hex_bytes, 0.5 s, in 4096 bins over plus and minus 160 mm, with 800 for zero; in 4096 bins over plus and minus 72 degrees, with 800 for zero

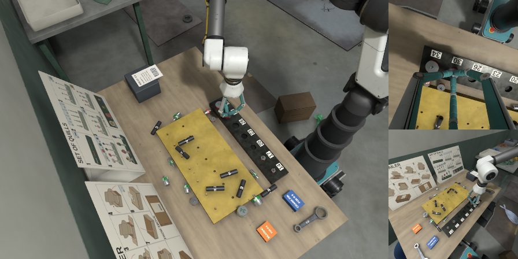R 100 903 591, -1 100 0, 34 0 -94, 5, tips 0 -8 200, 7 4 200, -9 5 200. Base. Camera 946, -3 87 50, 100 4 0

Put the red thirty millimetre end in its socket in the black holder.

8017F6802800800800E5B8007A38038468318027C6831803800800800
